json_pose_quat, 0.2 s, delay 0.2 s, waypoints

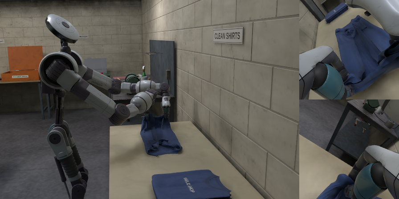R 610 241 103, -1 0 -100, 0 100 0, 1, tips 19 46 152, 25 68 154, 6 68 154. L 770 243 104, 1 2 -100, 0 100 2, 0, tips 20 -48 151, 25 -70 154, 6 -67 152. Base. Camera 344 -2078 774, 12 97 -22, 99 -13 -3
{"right": {"position": [0.610, 0.241, 0.103], "rotation": [0.006, -0.001, -1.000, 0.002], "gripper": 0.001, "thumb": [0.019, 0.046, 0.152], "index": [0.025, 0.068, 0.154], "middle": [0.006, 0.068, 0.154]}, "left": {"position": [0.770, 0.243, 0.104], "rotation": [0.003, -0.001, 1.000, 0.010], "gripper": 0.000, "thumb": [0.020, -0.048, 0.151], "index": [0.025, -0.070, 0.154], "middle": [0.006, -0.067, 0.152]}, "base": [0.000, 0.000, 0.000]}

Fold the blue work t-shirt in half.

{"right": {"position": [0.608, 0.201, 0.151], "rotation": [0.009, 0.000, -1.000, 0.000], "gripper": 0.000, "thumb": [0.026, 0.079, 0.138], "index": [0.029, 0.046, 0.144], "middle": [0.007, 0.057, 0.149]}, "left": {"position": [0.769, 0.203, 0.153], "rotation": [0.001, -0.001, 1.000, 0.030], "thumb": [0.026, -0.078, 0.138], "index": [0.029, -0.047, 0.144], "middle": [0.007, -0.060, 0.149]}}
